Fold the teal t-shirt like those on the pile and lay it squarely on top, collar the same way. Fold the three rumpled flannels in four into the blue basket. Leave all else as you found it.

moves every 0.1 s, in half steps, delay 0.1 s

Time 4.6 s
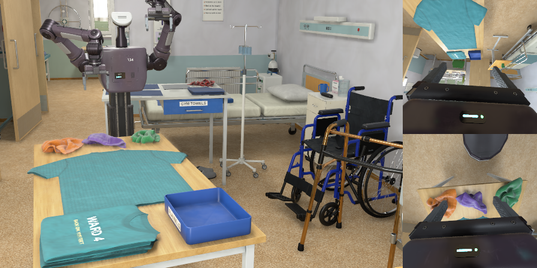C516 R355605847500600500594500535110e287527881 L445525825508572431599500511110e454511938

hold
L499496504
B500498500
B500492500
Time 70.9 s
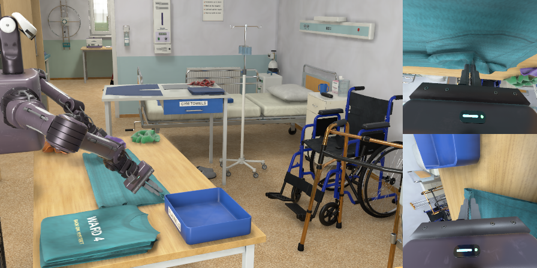C516 R460666631570567525437574476004e404583541 L395662739562575523465500594003e297581773

R497502498 L484508495501502498500
R498500499501500498500
hold
hold
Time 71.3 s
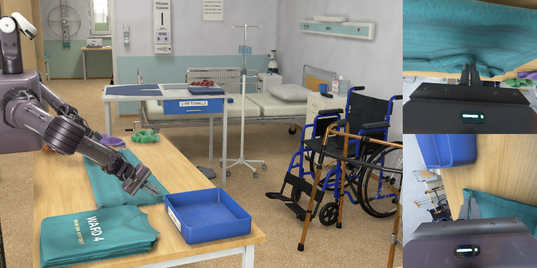C516 R459666630572564526440576478004e403584540 L391665737562574524465499594003e293582772

hold
hold
L500496500
L507488501
L515480504499500502500
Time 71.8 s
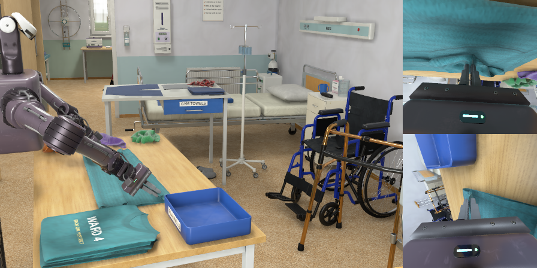C516 R459666630572564527439576478004e403584540 L392664738563574523465499594003e293582772

L524468509498500503500
L533456513499500504500
L537454514499500504500
L539454515499498504500
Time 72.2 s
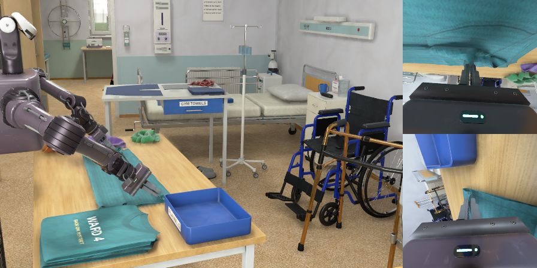C516 R459666630572564527439576478004e403584540 L398656740561576522466500594003e299580774

L540456516499498504500
L543458516498500506500
L545462517498500506500
L545464517499500504500
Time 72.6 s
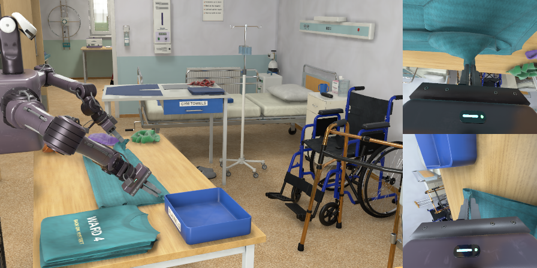C516 R459666630572564527439576478004e403584540 L408647743558579521465500594003e309576775

L546464516499500504500
L546464516499500504500
L548466517
L549470518498500503500
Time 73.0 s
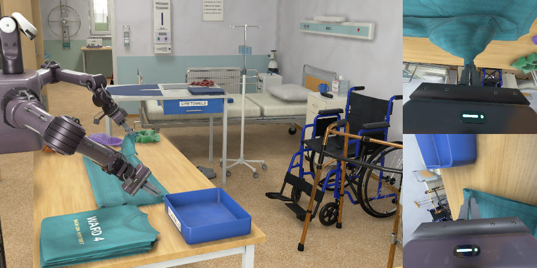C516 R459666630572564527439576478004e403584540 L419640747555581521465500594003e319573775

L551474519499500504500
L552482521499500504500
L555492520499500504500
L555502520499500504500
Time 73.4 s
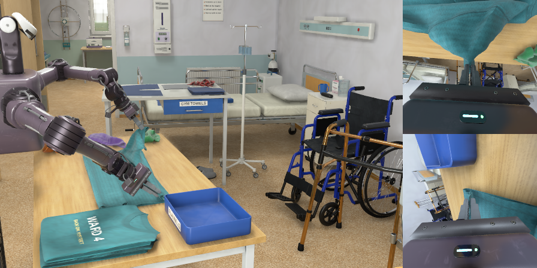C516 R459666630572564527439576478004e403584540 L431635752552583520465500594003e328570773

L555508520499500504500e554492484
L554512519496500505500
L552516521498500506500
L551520519499500504500
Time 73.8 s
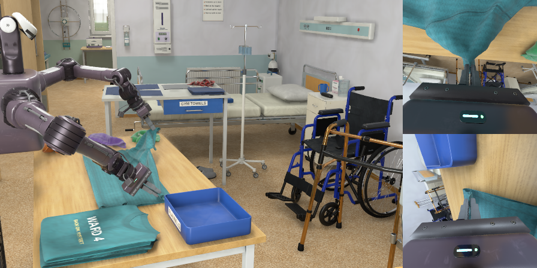C516 R459666630572564527439576478004e403584540 L444638756549586518465500594003e339569770

L549524518499500504500
L545528517498500506500
L533526513
L519522508499500502500
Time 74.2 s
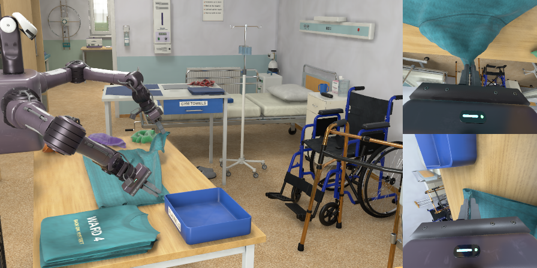C516 R459666630572565527439576478004e403584540 L455644760545588517466500594003e350570765

L505512504
hold
L497498500
hold
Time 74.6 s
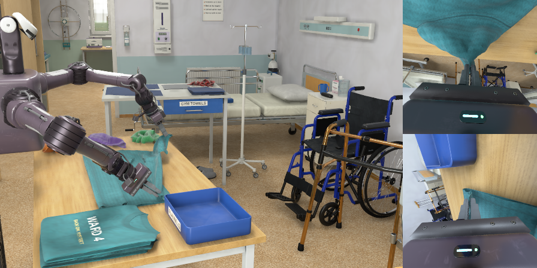C516 R459666630572564527439576478004e403584539 L456646761544588516465500594003e353572763

hold
hold
hold
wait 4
L485490496501500498500
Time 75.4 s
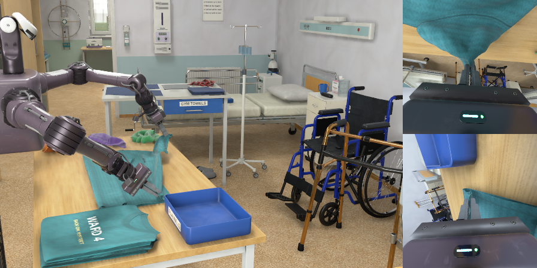C516 R459666630572564527439576478004e403584539 L456646761544588516465500594003e353572763

L473482492501500496500e481488511
L459474488502500494500
L448470485503500492500
L444474481503500490500
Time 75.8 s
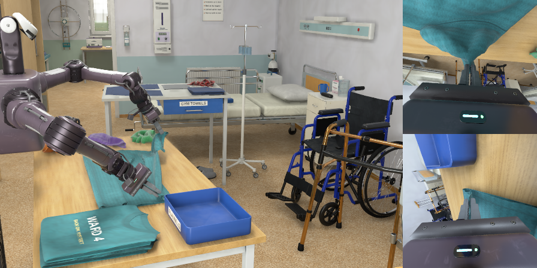C516 R459666630572564527439576478004e403584539 L450642759547586518465500594003e348570766

L442480480503500490500
L440488479505500491500
L439494480505500491500
L439500480502500491500
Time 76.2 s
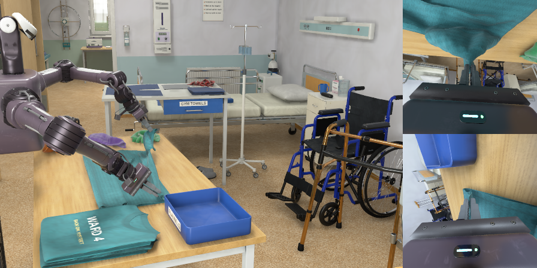C516 R459666630572564527440576478004e403584539 L437639755554582520465499594003e335570772

L439502480502500491500
L439504480503500490500e447506509
L440506479503500490500
L443514478505500491500
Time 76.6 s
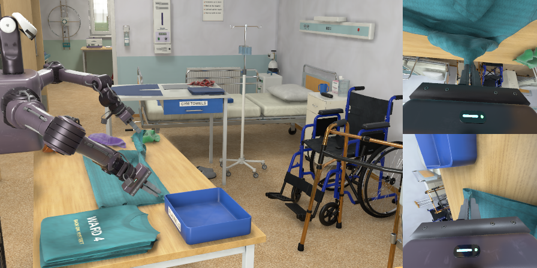C516 R459666630572564527440576478004e403584540 L424639751560577522465500594003e321573774

L446528481503500492500
L451536485503500492500
L453540486503500492500
L454542484502500494500
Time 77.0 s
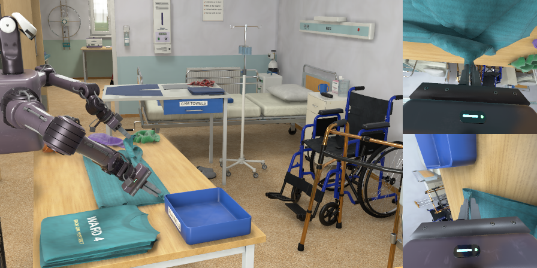C516 R459666630572565527439576478004e403584540 L413646747564572524465499594003e310577775

L454542484501500496500
L455544485501500496500
L457544487
L466536488
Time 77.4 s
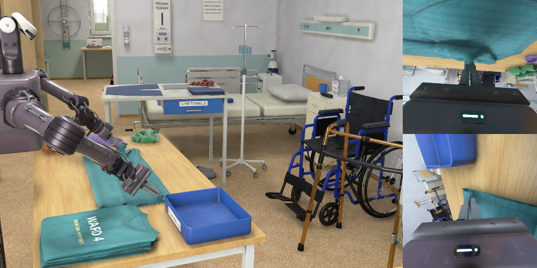C516 R459666630572564527439576478004e403584540 L403656744567570525465500594003e300581774

L478526493
L488514496500500497500
hold
hold
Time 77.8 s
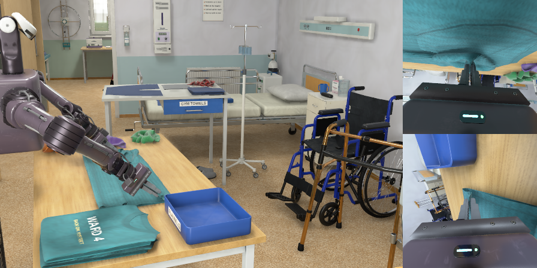C516 R459666630572564527439576478004e403584540 L399661742567569525465500594003e295582773

hold
L490502497
L482506494499500502500
L481508492
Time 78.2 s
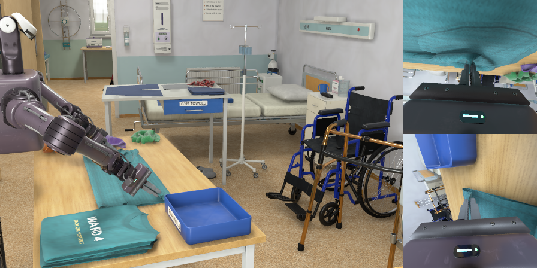C516 R459666630572565527439576478004e403584540 L398661742567570525465500594003e294582773

L481508492
L479508494500500503500
L479508494
hold
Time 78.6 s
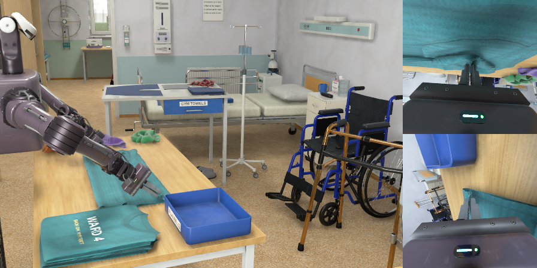C516 R459666630572564527439576478004e403584540 L394663741566571525465500594003e292582772

L494500498
hold
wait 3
L498500499
hold
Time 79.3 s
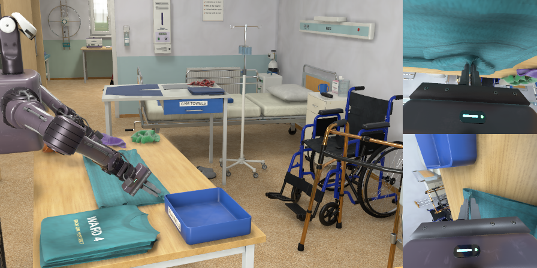C516 R459666630572564527439576478004e403584540 L393664740566571525465500594003e291582772

L497500500
L497500500
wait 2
R498498499500500500522 L498500499500500500523
hold
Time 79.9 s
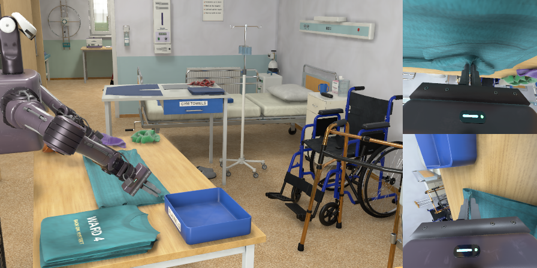C516 R459666630572565527439576478004e403584540 L393664740566571525465500594003e291582772

hold
hold
hold
hold
